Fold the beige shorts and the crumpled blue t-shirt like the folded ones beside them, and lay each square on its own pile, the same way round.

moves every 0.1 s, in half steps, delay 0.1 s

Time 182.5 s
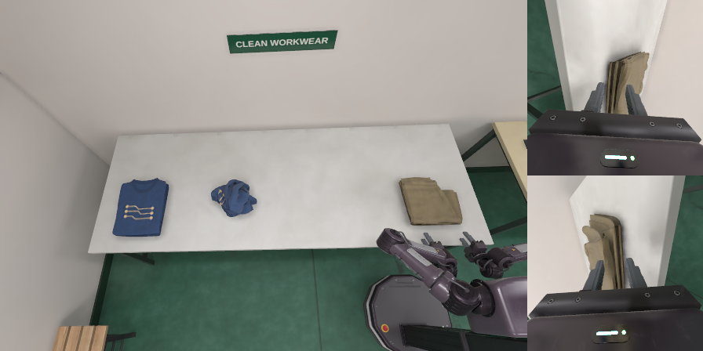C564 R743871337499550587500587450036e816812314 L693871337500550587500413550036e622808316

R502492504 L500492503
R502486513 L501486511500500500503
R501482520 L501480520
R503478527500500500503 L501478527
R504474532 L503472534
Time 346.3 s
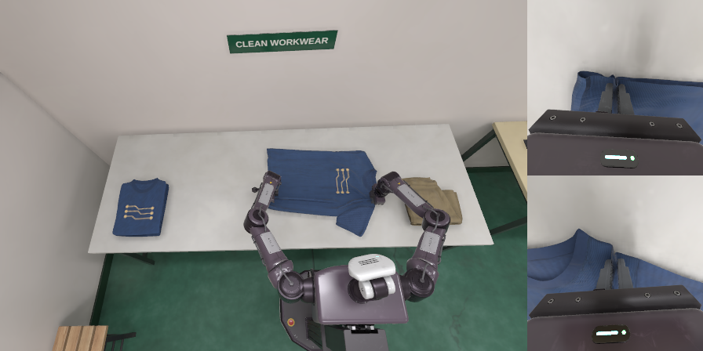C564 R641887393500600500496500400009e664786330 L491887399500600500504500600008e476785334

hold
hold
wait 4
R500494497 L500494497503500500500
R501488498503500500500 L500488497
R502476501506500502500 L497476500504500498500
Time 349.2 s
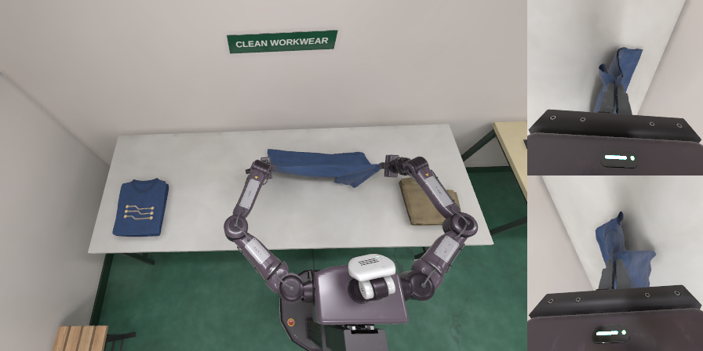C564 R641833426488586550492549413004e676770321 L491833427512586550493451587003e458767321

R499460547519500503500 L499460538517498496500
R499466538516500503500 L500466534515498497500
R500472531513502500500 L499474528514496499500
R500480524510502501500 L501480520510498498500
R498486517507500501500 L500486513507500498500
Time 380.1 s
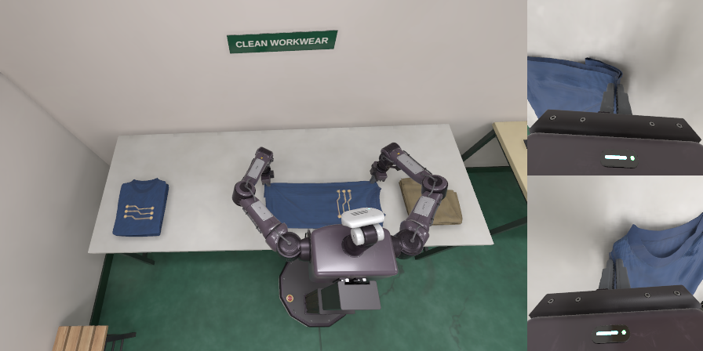C564 R641877420488598483503484401003e666778365 L489878419512598484502516599004e464779364

R502516523500498494500 L500514521499500504500
R500512518 L500514516499500504500
R500510516500500497500 L498510514
R501508511500500497500 L500508513500500503500
R501504508500500497500 L501506508
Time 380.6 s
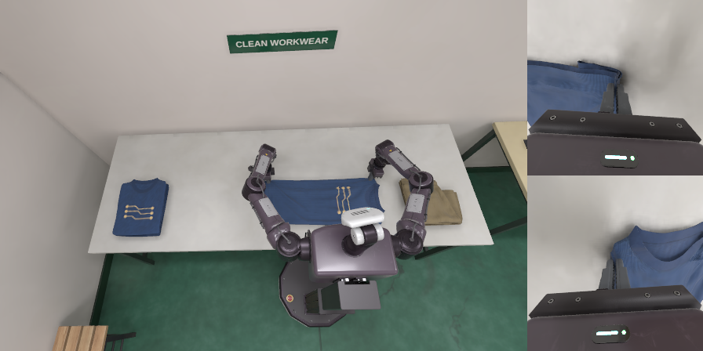C564 R641882427492598483503483402003e656781371 L489882426508598483501517598004e475782370

R500504506 L502504504
hold
L500498497
hold
hold
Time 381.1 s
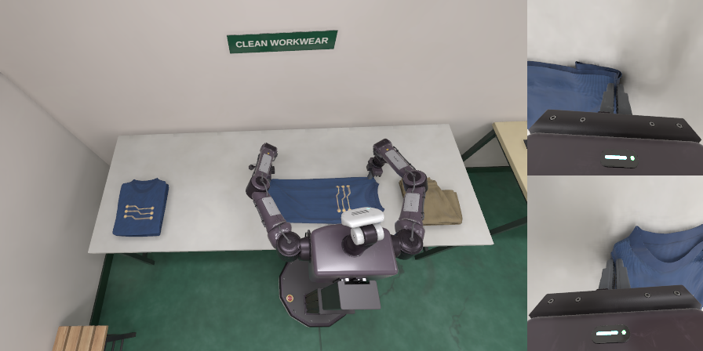C564 R641883429493598482503483402003e652783373 L489883428507598483501517598004e478783372

hold
hold
R500498494 L501498493
R499498492
hold
hold
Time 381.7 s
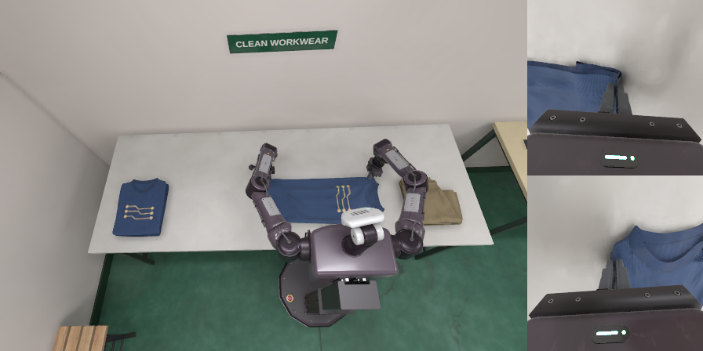C564 R641883428493598482503483402003e653783373 L489883428507598483501517598004e478783371

L500498494
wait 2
R501500496500500500510 L500498497502500501510
R499504502504502498500 L500500500506500502500
R498504509510502498533 L500504506509498502532
R500502513513502498500 L499502510510498503500
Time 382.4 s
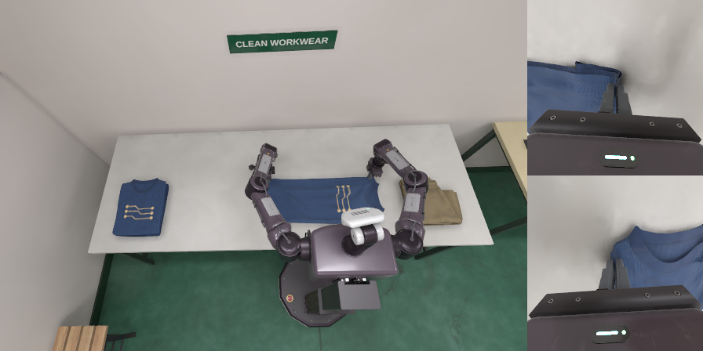C564 R641884429494598484502484401007e653783373 L489884428507599485501515599004e477783371

R500498513510500498500 L500498513510500503500
R499498507506500500500 L501498508
hold
hold
hold
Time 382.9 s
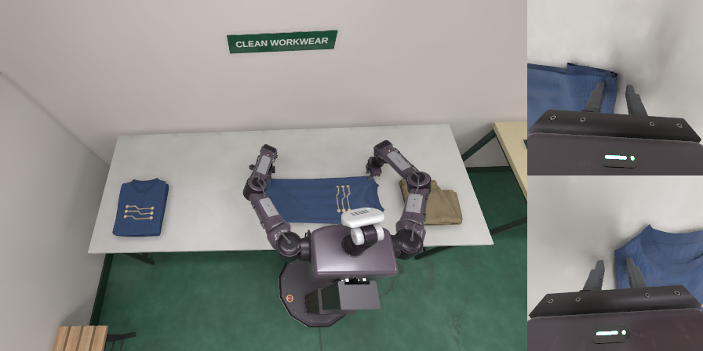C564 R641884432495599491501491400036e655782372 L489884431505599491500509600036e475783370

hold
hold
R500498506504500498500 L501496508504500501500
R500496518508500499503 L500496521508498499503
R500494531513500500500 L502496531511498499500
R501494535516502500506 L501494535516500500506
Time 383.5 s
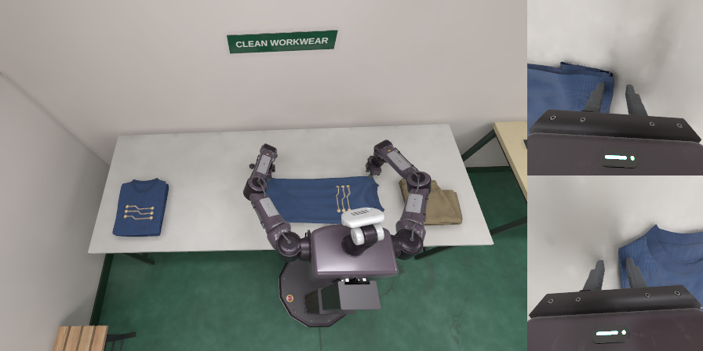C564 R641884436495600495501495400036e655782372 L489884435505600495499505600036e475783370

R501488527516502500500 L501488527516500500500
R500478513514500499505 L498478514514498499505
R500460503511500499500 L500460503511498499500
R500446497507500501504 L498448496507500501504
R500442494 L500444494
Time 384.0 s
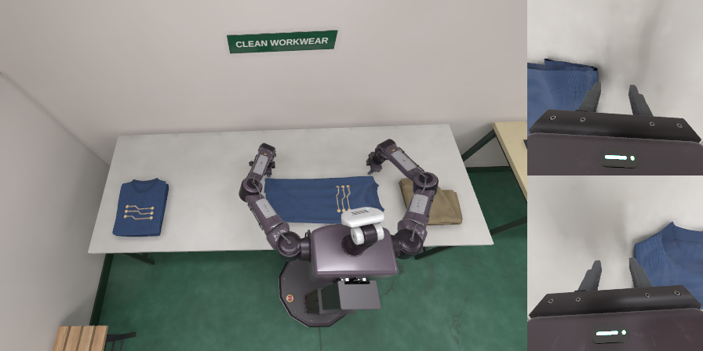C564 R641877441495600508500508400050e660780369 L489877440505600507499493600051e470780368

R501446493503500500504 L501446493503500500504
R498452490 L503452490
R496458483500500497504e504474498 L505456485500500503503e495476496
R494460479 L505460478e491476495
R491462474500500497504 L511462472500500503504e489478491
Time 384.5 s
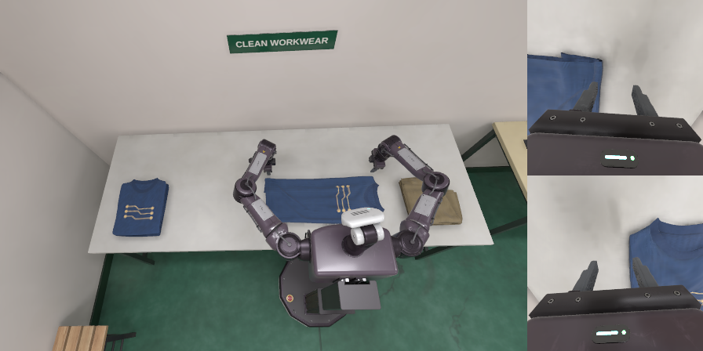C564 R640864439496600509501509400058e666772366 L490864438504599509499491600058e465773364

R487464465 L512464465e486484488
R484464460500500497503 L515464461500500503504
R482466456 L519468456
R482472453500500497503e512482486 L521470454499500502503e491474489
R482476456e506474490 L518476458499500502500e495470490
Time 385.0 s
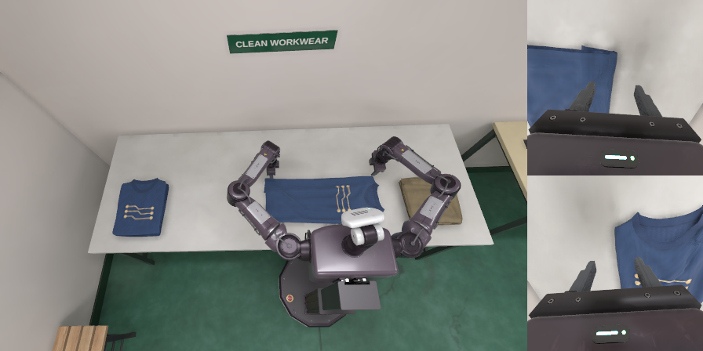C564 R636855429499600510501510400068e672767360 L494855428502600510499490600069e459768359

R484480460498500499500e504474493 L517480462500500503500e497478492
R486486470498500499500e500484497 L512486468e498490496
R491492479 L508490478e500498500
R496496486 L505496488e503500503
hold
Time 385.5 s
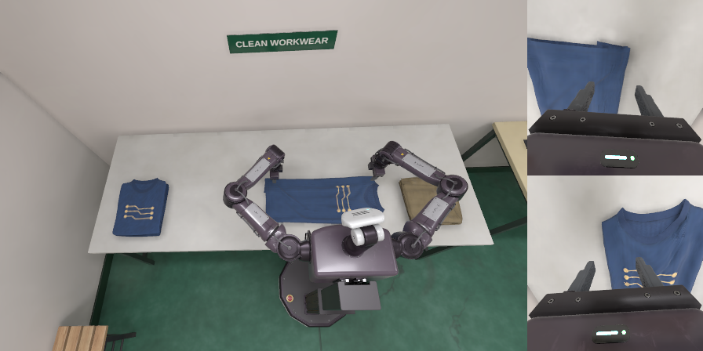C564 R633851421500600509501509400068e675762357 L497850420500600509499491600069e456763355

hold
hold
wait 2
R500498500
hold
R498500499
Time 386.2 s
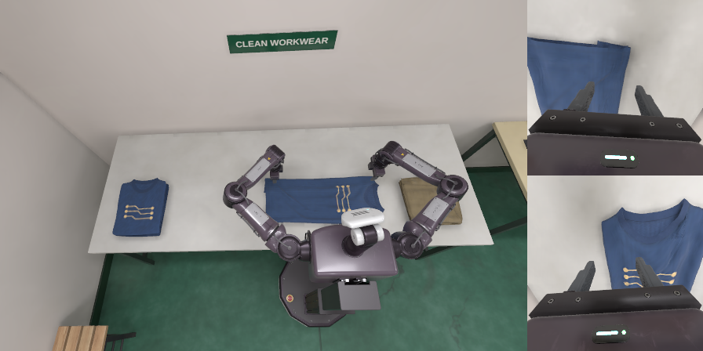C564 R633851421500600509501509400068e675762357 L498851420500600509499491600069e456763355

hold
hold
hold
B499502498
B498507491
B496514480
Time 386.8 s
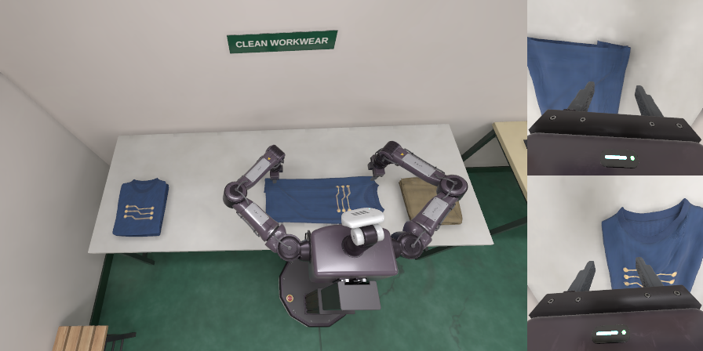C564 R633851421500600509501509400068e674762357 L498851420500600509499491600069e456763355

B494522469
B492529460
B491536452
B490541444
L497500500 B489546437
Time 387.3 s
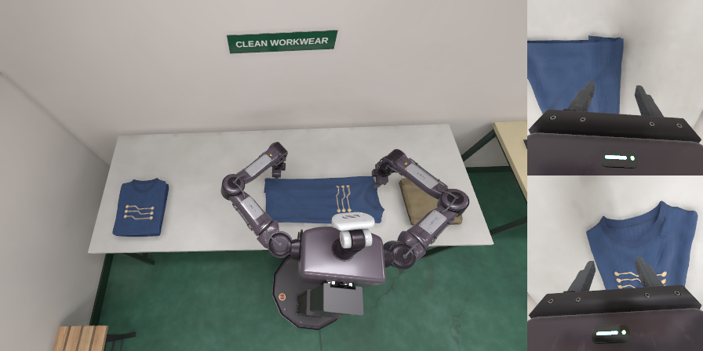C564 R636851408501600509488509401068e669762339 L502850424501600509512491599069e452763365

B489550432
B488553428
B488555425
B488556423
B488556423
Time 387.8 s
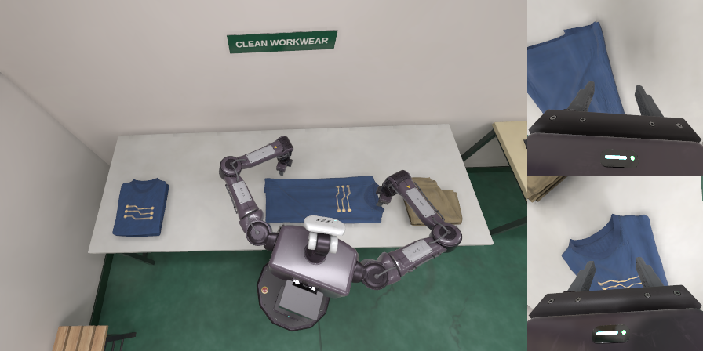C564 R637851380503600508462509408068e651762305 L513851432504600509538491592069e449763389

B487555425
B488553427
B489550431
B489546437
B490541444
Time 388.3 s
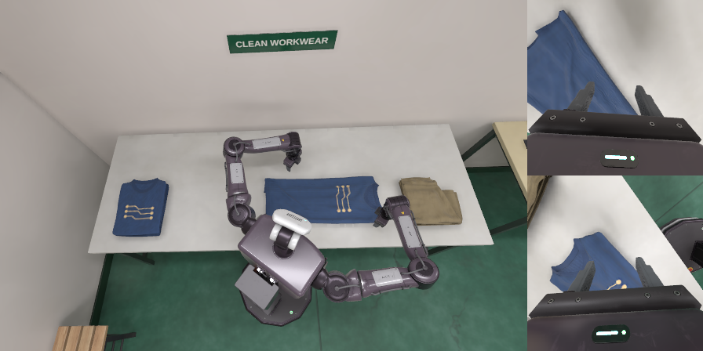C564 R630851351506600507437509423068e622762275 L525851437506600507563491577069e453763413

B491536451
B493530459
B494522469
B496515479
B498508489
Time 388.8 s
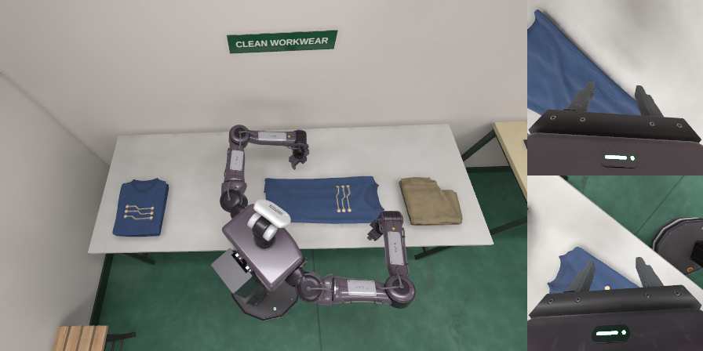C564 R621851336507600506424509435068e600762262 L534851438507600506576491565069e458763428

hold
hold
hold
hold
hold
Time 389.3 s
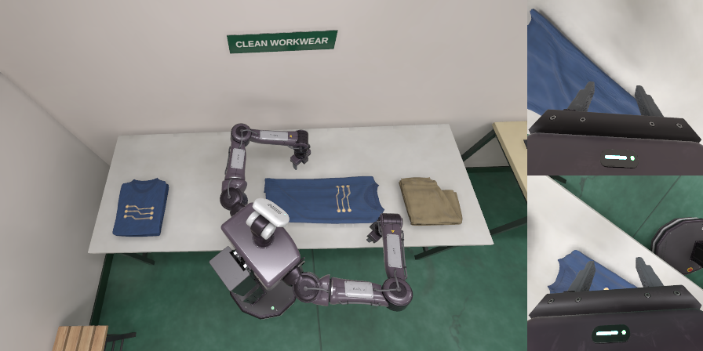C564 R621851334507600506423509437068e598762261 L535851438507600506577491563069e459763429

hold
hold
hold
R486498507500502500503 L505498494500502500500
R469498518500506500500 L513498490500506500503
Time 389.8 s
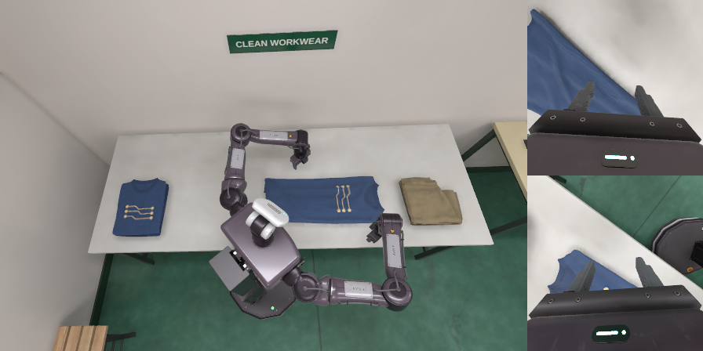C564 R621851334507600506423509437068e598762261 L535851438507600506577491563069e458763429

R454500529500510500500e501494533 L522500487500510500500
R442502537499512502504e499484544 L528502482499512502504
R428502544500514503500e498488554 L537502479500514503500
R420504550500516503500 L541504477500516503506
R418508553500518503500e494498571 L542508476499520502500
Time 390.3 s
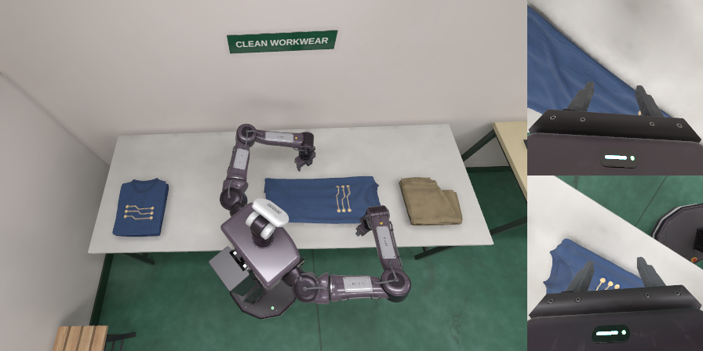C564 R607851343507600505417508444072e598759269 L542851434506600505583492556073e466762428

R418512553500520503504e488490579 L542510476499520502500
R423512550499520502500e487498573 L538512477500520503500
R427514545500520503500e488512566 L535514477500520503503
R432516542500520503500 L534516479499520502500
R439518537499520504503 L531518479499520502500
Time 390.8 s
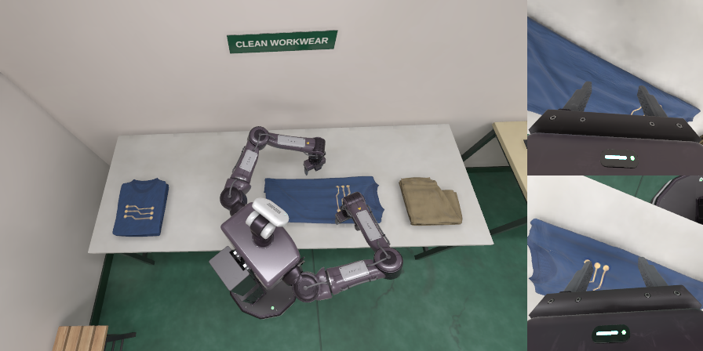C564 R585855357505600503408506461076e595759287 L554855428504600503592495539078e480763424

R444520534499520504500 L527522481500520503500
R450524531500520503500 L524522484500520503504
R455524527500520503500 L520524486499520502500
R462526523500520503504 L518526489499520502500
R467528517500520503500 L513526490500520503500
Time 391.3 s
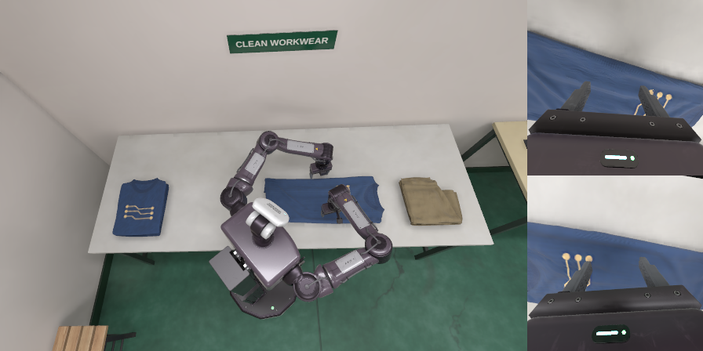C564 R571861367502600501402503480079e591766301 L562861424502600501598498520082e490766420

R474530512499520502500 L511528491500520503503
R482530508499518502500 L508530491499518502500
R489532504500518503500 L502532494499518502500
R494540500502512501500e497522510 L500540497500512500500
R498546499 L500546497
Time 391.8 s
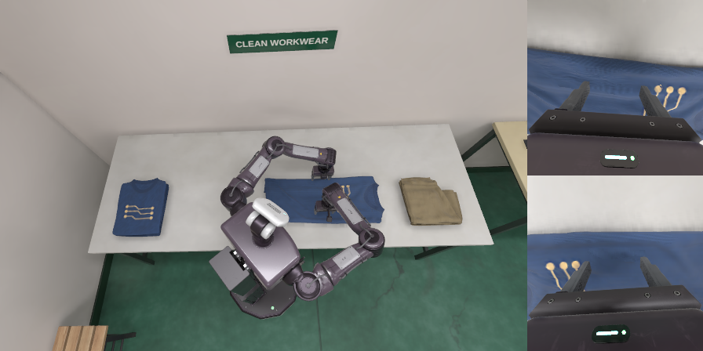C564 R565870371500600500400500498083e588773307 L565870422500600500600500502085e496770416

R498548499500502500500 L497548497500502500500
R498546499 L498546499
R500536497 L498536499
R500524497 L497524497
R500512497 L497510497
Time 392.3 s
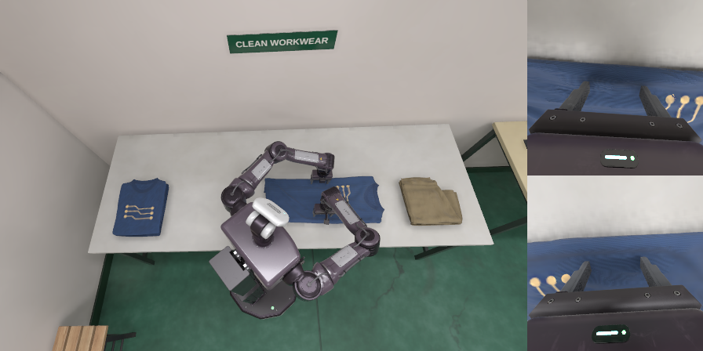C564 R565883371500600500400500501083e587780309 L565883422500600499600500499085e499778414

L497502497
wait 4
R500498497
hold
hold
R500500497
R500502497 L498502499
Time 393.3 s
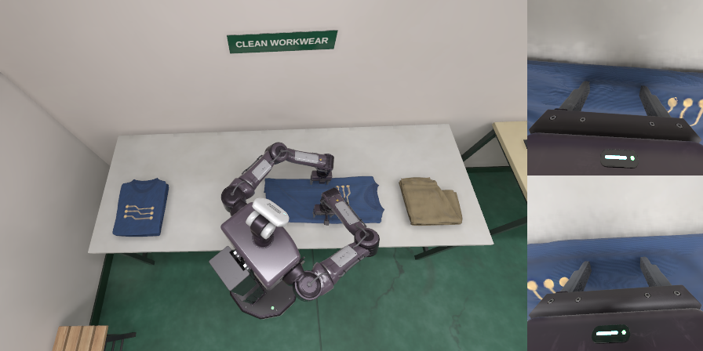C564 R565884371500600500400500501083e586781309 L565884422500600500600500499085e499779414

hold
R498502499 L498502496
hold
R498502499 L497500497
R500502497 L498500499
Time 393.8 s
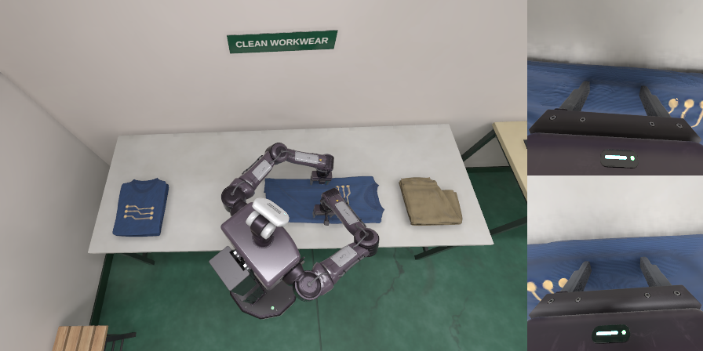C564 R565885371500600500400500501083e586781309 L565885422500600500600500499085e499780413

R500504497 L498502499
R498504499500500500496 L497502497502500501492
R498504499
R498504499500500500494 L500500497
L498502499
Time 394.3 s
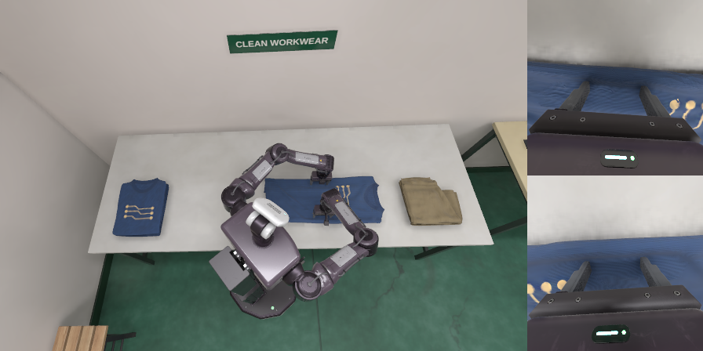C564 R565887371500600500400500501083e586782310 L565886422499600500600501499085e500780413

R498502499 L497502497
R500502497 L497502497501500498503
R500502497500500500496 L497502497500500500497
L498504499
R498504499 L500504497
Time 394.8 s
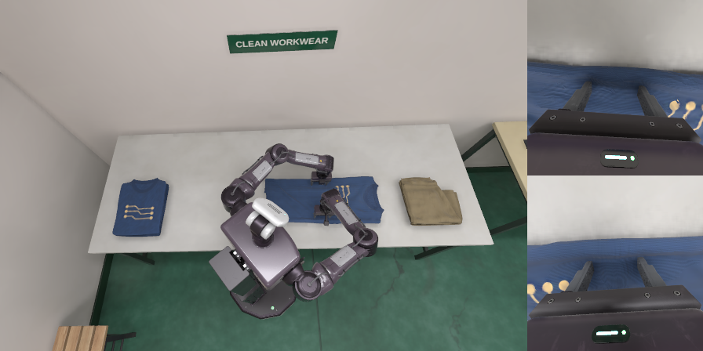C564 R565887371500600500400500501074e586782310 L565887422499600500600501499080e500781413

L498504499
hold
hold
R500504497500500500494 L497504497500500500494
hold
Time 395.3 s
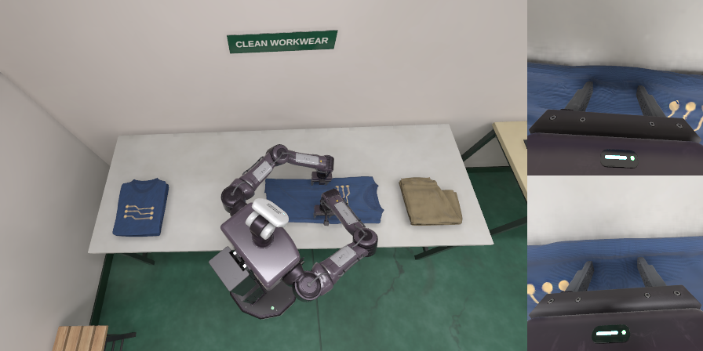C564 R565887371500600500400500501074e586782310 L565887422500600500600500499069e501781412

hold
hold
hold
hold
R498504499500500500495 L496504499500500500495
hold
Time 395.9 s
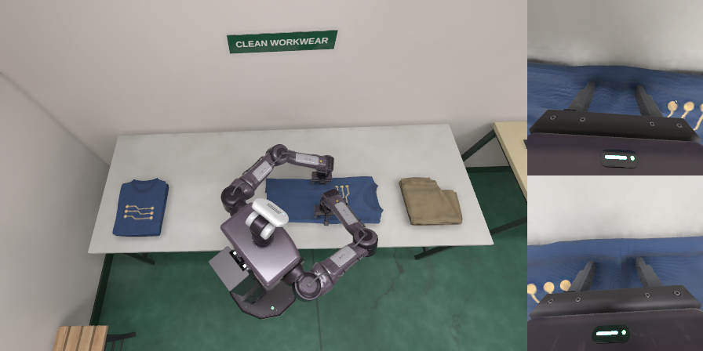C564 R565887371500600500400500501068e586782310 L565887422500600500600500499068e500781412

hold
hold
R498504496500500500494 L497504497500500500494
hold
hold
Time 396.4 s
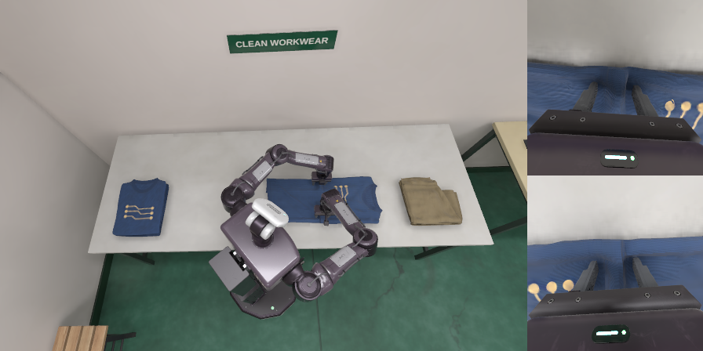C564 R565887371500600500400500501058e586782310 L565887422500600500600500499058e500781413

hold
R500504497500500500496 L497504497500500500496
hold
hold
hold
R500504497500500500494 L498504499500500500494
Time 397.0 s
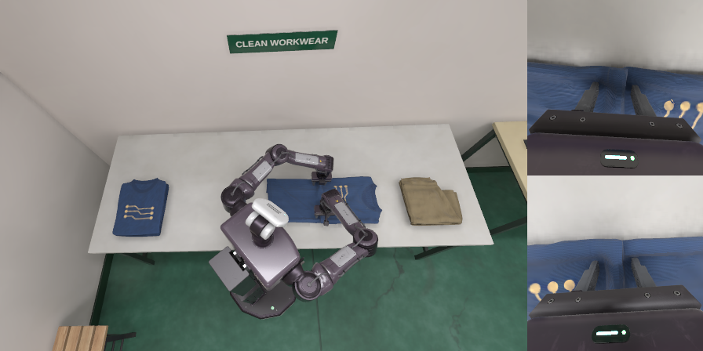C564 R565887371500600500400500501054e586782310 L565887422500600500600500499054e500781413

hold
hold
hold
R497506497500500500495 L497504497500500500495
hold
R500504497
